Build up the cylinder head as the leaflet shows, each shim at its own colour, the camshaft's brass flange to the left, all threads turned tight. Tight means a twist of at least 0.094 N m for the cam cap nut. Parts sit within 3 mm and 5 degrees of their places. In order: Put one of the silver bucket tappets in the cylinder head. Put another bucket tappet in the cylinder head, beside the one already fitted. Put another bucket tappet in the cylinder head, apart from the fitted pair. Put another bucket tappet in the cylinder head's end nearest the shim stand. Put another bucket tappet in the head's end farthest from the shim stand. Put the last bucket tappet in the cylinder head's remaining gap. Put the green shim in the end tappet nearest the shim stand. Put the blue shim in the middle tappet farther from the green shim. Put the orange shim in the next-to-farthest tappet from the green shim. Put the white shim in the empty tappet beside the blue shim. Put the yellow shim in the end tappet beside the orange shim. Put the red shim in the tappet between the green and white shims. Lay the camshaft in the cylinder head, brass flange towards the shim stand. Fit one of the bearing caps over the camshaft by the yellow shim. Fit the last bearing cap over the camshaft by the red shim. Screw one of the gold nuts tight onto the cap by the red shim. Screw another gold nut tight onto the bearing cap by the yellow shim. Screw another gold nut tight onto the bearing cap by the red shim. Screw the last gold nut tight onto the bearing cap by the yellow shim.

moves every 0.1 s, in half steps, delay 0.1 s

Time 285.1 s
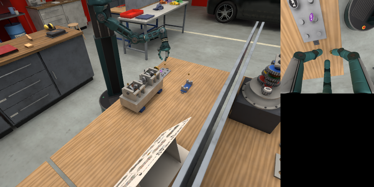C541 R548682584500600500476500597032t500476652i521512652m479512653e479636610

R508552530500490500500
R503540511
R500522500
hold
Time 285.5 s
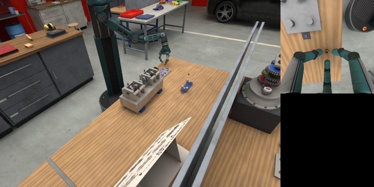C541 R549693590499600500470500595032t500476652i521512652m479512653e479637613

R500500500
R500500500
Rt500502501i499499501m503498500
R501510498t500504501i497498501m505497500
R500518500500502500500t500504500i496498500
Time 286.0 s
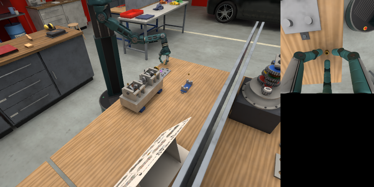C541 R550694590500600500470500595028t500478653i520511653m481511653e479637613

R500518500t500506500i495497500m505497500
R500512500t500506500i495497500m505497500
R500506500t500505500i495497500m505497500
Rt500506500i495497500m505497500
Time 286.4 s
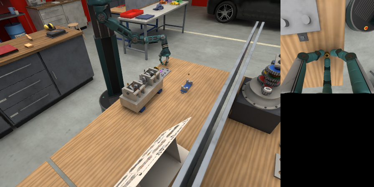C541 R550697590500600500471500596016t500484653i515509653m486508653e479636613

Rt500505500i495497500m505497500
Rt500503500i495497500m505497500
Rt500503498i495497497m505497497
Rt500506496i491495494m509495494
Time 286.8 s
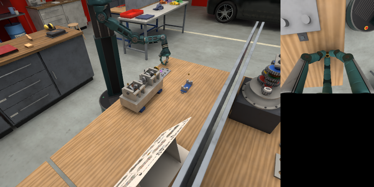C541 R550696590500600500471500596010t500487654i512507654m489506654e479636613

Rt500509495i488493492m512493492
hold
hold
R498498499i489494494
R495484493500502500500
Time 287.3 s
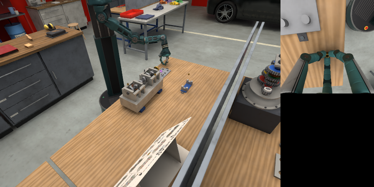C541 R550697590500600500471500596008t500488652i511506652m490506653e479636613

R491464483500504500500
R480452463500508500500
R467448444500512500500
R458446428500514500500
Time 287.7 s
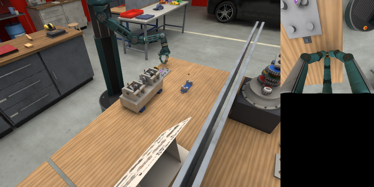C541 R546689584500600500476500597008t500488652i511506653m490506653e476639609

R455444421500514500500
R453446418500514500500
R453448418499516502500
R451448417499516502500
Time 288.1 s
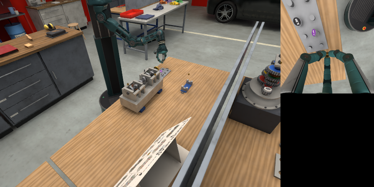C541 R536677567501600500486500599008t500488652i511506653m490506653e473640600

R453448418500514500500
R451450417500514500500
R452450415499516502500
R452450415499516502500
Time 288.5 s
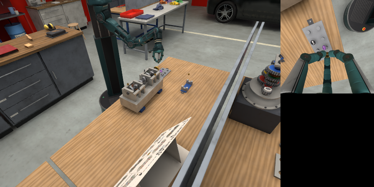C541 R526666549501600500498500600008t500488652i511506653m490506653e472638590

R452452415500516500500
R452454415500516500500
R450454414500514500500
R450456414500514500500
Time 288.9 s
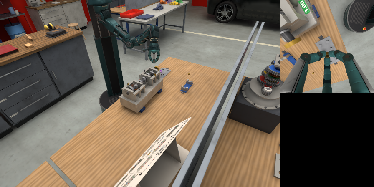C541 R514654528501600500511500599008t500488652i511506653m490506653e470632577

R449458413499516502500
R449462413499516502500
R449468413500514500500
R454482419500514500500
